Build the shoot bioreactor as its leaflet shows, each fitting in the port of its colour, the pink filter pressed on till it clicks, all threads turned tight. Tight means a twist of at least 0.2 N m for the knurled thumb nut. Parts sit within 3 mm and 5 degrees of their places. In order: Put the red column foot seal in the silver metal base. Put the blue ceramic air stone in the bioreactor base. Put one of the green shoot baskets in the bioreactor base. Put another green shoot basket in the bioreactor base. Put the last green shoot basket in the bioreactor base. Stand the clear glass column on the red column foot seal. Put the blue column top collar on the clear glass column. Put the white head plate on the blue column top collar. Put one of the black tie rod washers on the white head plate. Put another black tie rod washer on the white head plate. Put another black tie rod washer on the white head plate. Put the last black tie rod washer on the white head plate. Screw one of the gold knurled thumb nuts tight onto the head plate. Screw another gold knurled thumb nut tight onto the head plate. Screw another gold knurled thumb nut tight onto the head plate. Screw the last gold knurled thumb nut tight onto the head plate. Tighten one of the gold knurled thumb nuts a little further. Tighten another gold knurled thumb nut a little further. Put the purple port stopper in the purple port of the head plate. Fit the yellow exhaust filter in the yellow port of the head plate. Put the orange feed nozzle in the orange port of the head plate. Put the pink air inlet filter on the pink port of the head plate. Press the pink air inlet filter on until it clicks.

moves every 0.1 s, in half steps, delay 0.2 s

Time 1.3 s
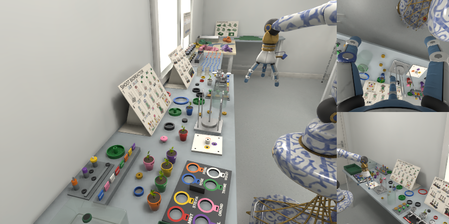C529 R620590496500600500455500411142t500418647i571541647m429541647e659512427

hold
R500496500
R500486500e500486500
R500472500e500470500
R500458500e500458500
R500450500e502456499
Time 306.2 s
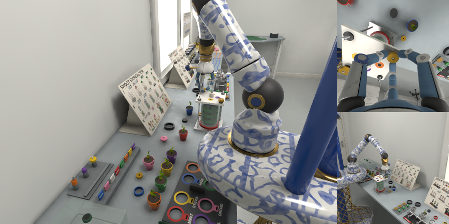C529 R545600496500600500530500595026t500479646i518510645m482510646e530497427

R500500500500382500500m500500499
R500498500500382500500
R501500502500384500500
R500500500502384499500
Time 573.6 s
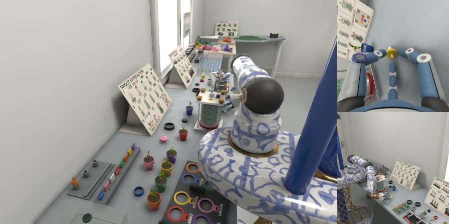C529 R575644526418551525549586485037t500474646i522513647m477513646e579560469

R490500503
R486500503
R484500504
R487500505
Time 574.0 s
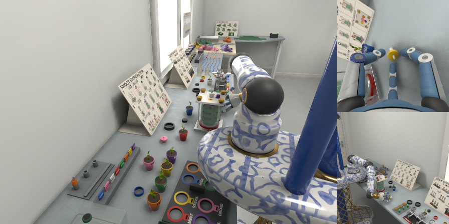C529 R573644527418552525549586485039t500472646i524514647m476514646e578560469

R488500504
R490500503
hold
hold
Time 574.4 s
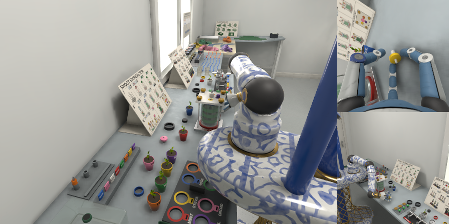C529 R571644527418552525549586485039t500472646i524514647m476514646e577560469

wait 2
Rt500502500i497498500m502499500
Rt500505500i495497500m504498500
hold
Rt500505500i495497500m504498500
Rt500505500i495497500m504498500
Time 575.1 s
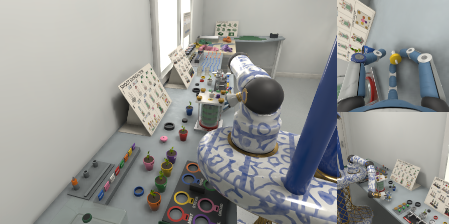C529 R570644528418552525549586485035t500474646i522513647m477513646e577560469

Rt500505500i499500499m499500500
Rt500505500i500501499
Rt500505500
Rt500505500
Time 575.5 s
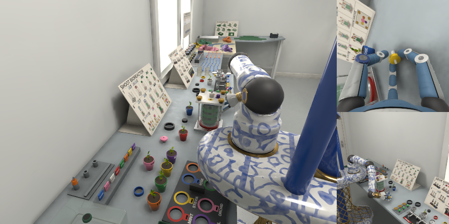C529 R570644528418552525549586485027t500481646i519510647m479512647e577560469

Rt500505500m501500500
Rt500505500
Rt500502499i497498499m504498499
Rt500504497i492495497m508495497
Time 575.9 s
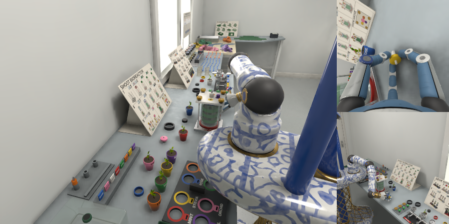C529 R570644528418551525549586485025t500487647i520511647m478513647e577560469

Rt500506495i490494495m511494495
Rt500507496i491495496
Rt500506497m509495496
hold
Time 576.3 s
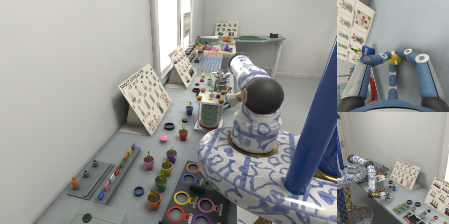C529 R570644528418552525549586485022t500488645i518510646m480511646e577560469

hold
R500496500
R500492500
R500488500
R500484500
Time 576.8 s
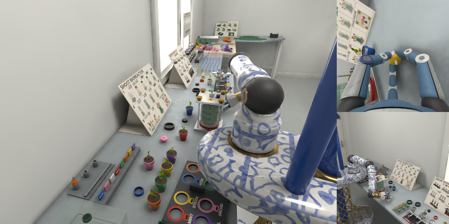C529 R570644528418552525549586485022t500487646i518510646m480511646e577559469

R500482500
R500482500
hold
hold
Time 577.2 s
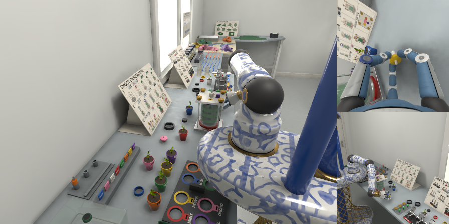C529 R571640528418552525549586485022t500487646i518510646m480511646e576556469

hold
R499470498501500493500i491497496m508494496
R499440498501500486500
R496418497506494474500e441414489
